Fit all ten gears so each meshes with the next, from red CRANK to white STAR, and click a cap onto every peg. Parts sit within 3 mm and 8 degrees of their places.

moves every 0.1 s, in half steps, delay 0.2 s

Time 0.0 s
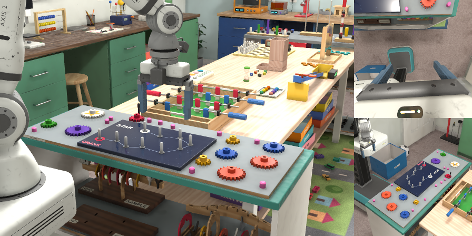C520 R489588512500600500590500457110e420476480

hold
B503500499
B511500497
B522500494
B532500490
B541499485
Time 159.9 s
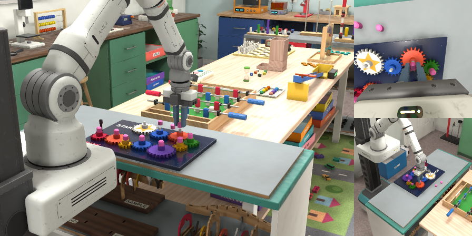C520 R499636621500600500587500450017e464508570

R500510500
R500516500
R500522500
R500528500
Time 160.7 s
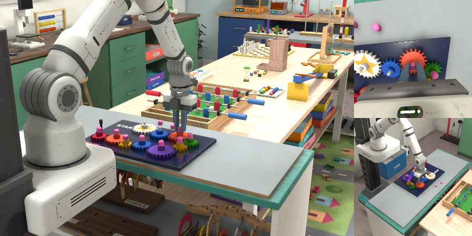C520 R499640621501600501587500450017e466511572

R500528500
R499512499
R500498500
R500494500
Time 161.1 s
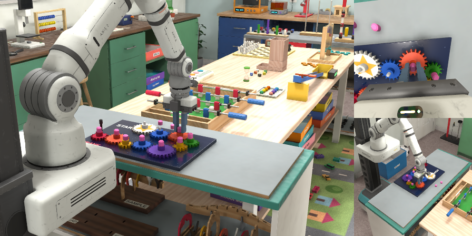C520 R499641621501600501587500451017e466512573

hold
hold
R500498500
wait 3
R500500500
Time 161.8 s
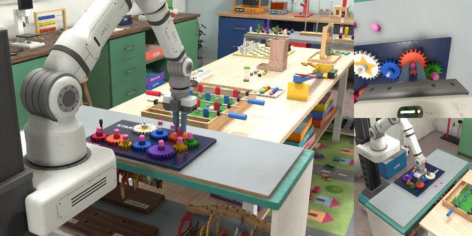C520 R499641621501600501587500450017e466511572

hold
hold
hold
R500500500500500500510
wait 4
R499488499
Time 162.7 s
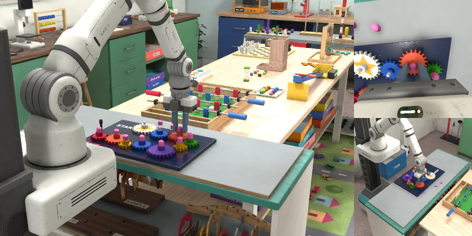C520 R499641621501600501587500450027e466511572

R499472499
R500450503
R499434510
R496444523
R492468536
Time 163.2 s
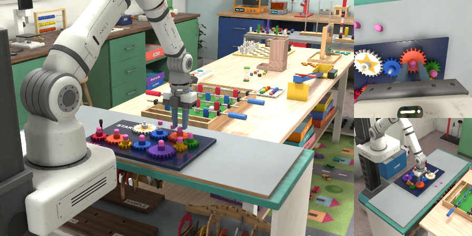C520 R499635622501600501587500450027e463507569

R486490560
R482500586
R479510602
R478520606
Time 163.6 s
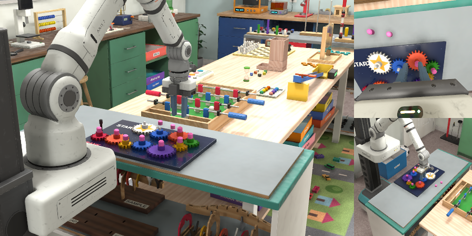C520 R498628628501600500587500450027e461507571

R481540593
R484560575
R490564547
R494552524501500501500
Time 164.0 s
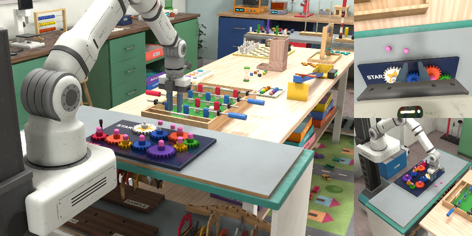C520 R494634651500600500587500450027e460523585

R499530507
R500514500
R500506500
R499502499
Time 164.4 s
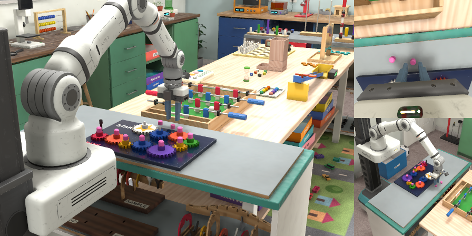C520 R493643655500600500587500451027e461529589

hold
hold
R500502500
R500512500
R500524500
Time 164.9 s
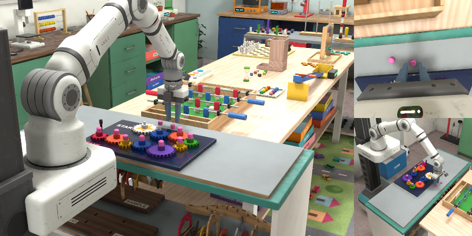C520 R493644655500600501587500450027e461529589

R500532497
R500530497
R499518499
R500506500
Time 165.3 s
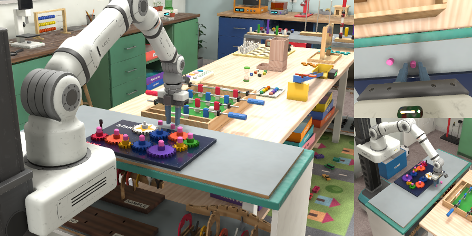C520 R493649655500600500587500451027e461532590

hold
hold
R500500500500500500473
hold
hold
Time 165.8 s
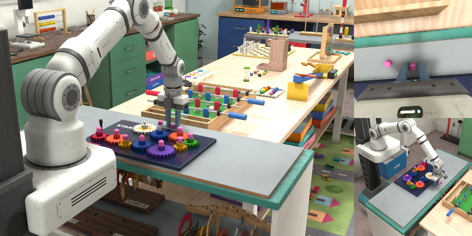C520 R493650655500600501587500451027e462533590

hold
hold
hold
R499490499
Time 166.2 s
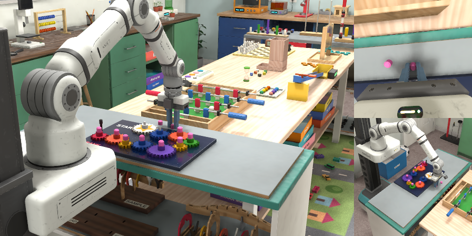C520 R493650655500600500587500451017e462533590

R500474497
R495448485
R488424465
R477420439
R468436415
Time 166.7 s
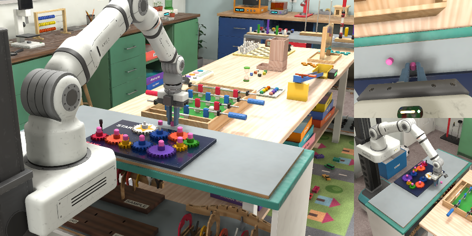C520 R492646654500600501587500451017e461529589

R463462400
R463482394
R468500410
R478518440
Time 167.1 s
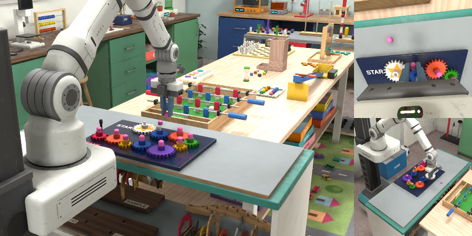C520 R486633639500600501587500451017e456511578

R490522472
R498516490
hold
R500502500
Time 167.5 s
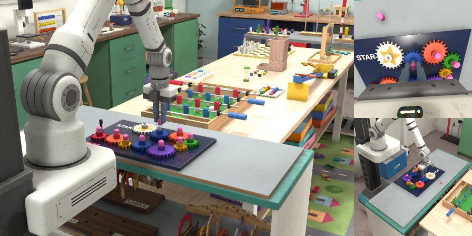C520 R481635626500600501587500451017e455505573

hold
hold
hold
hold
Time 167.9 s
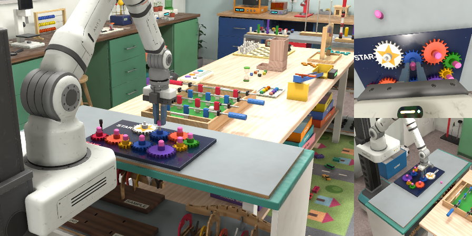C520 R481636626500600500587500451017e455506573

R500504500
R500510500
R499516499
R499522499
R499528499
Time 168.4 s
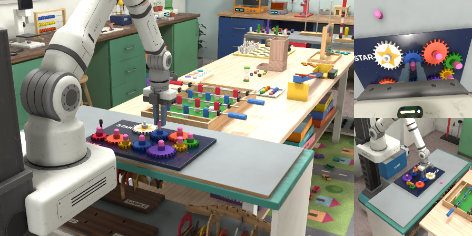C520 R481638626500600501587500451017e455507574

R500530500
R500530500
R500534500
hold
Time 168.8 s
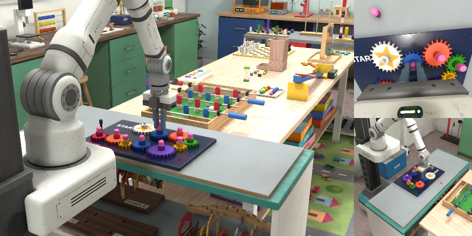C520 R481640626500600501587500451017e456508576

hold
R499514499
R499500499
R499496499
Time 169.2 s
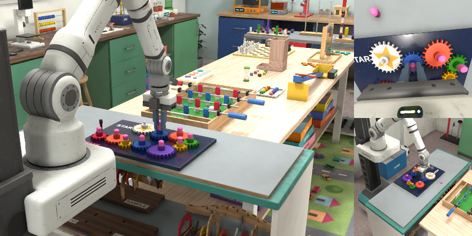C520 R481641626500600501587500451017e456509576

hold
hold
R500496500500500500510
hold
hold
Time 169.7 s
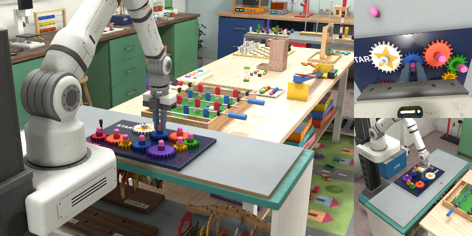C520 R481641626500600501587500451017e456509576

hold
R500498500
R500484500
R500464500
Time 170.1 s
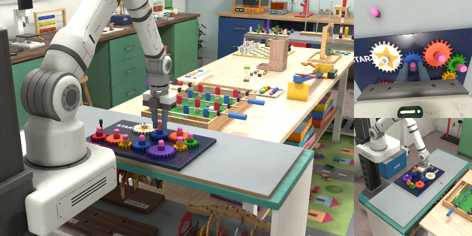C520 R481641626500600501587500451027e456508576

R499444507
R499438516
R498454538
R498480560
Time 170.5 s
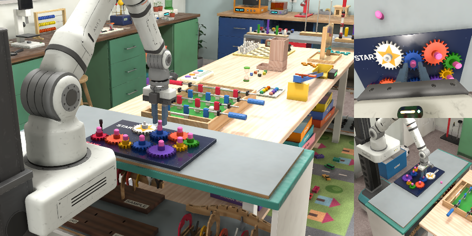C520 R481634626500600501587500451027e454505573

R496498588
R496504606
R495512616
R494524615500500500500
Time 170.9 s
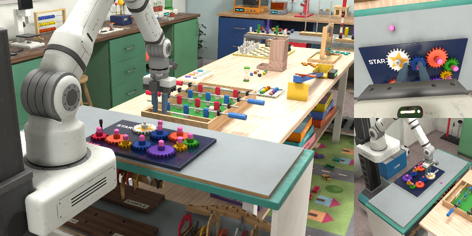C520 R481628640500600501587500451027e453510578

R496546601
R497564578
R500564545
R498550520
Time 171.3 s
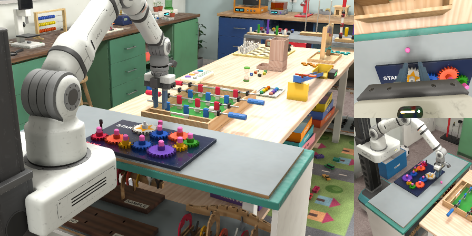C520 R480633660500600500587500451027e453523588

R499528504
R500512500
hold
hold
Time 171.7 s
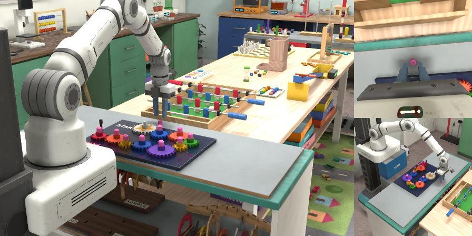C520 R480643666500600500587500451027e453533594

R499500499
hold
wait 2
R500512500
R501526499
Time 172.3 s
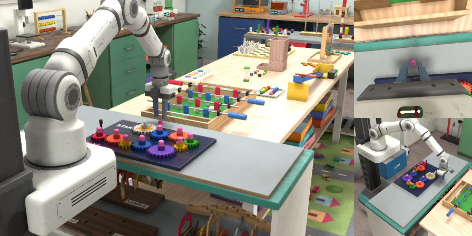C520 R480644666500600500587500451027e454533594

R501534499
R500530500
R499518499
hold
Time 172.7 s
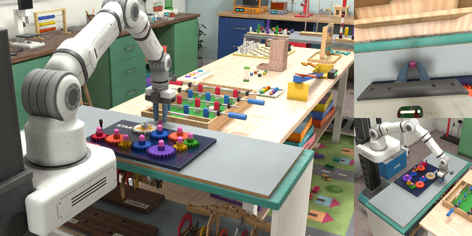C520 R480648666500600500587500451027e454536595

hold
hold
hold
R500500500500500500473
hold
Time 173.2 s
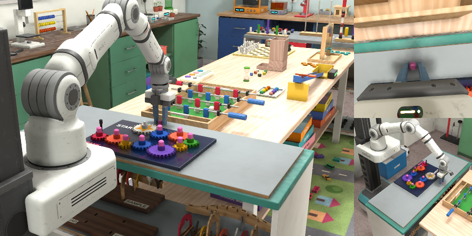C520 R480650666500600500587500451027e454537595

hold
hold
hold
hold
R500490500
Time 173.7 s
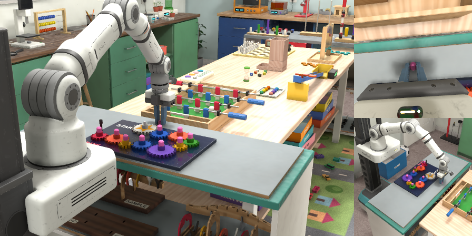C520 R480650666500600500587500451017e454537595

R499474499
R494450489
R486428471
R476422446
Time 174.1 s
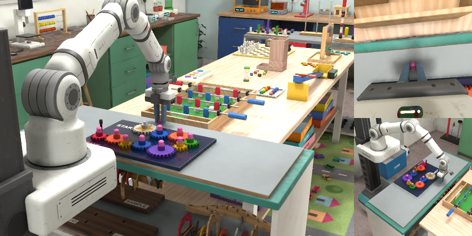C520 R480648666500600500587500451017e454536595

R464434423
R457458408
R452480404
R460502419
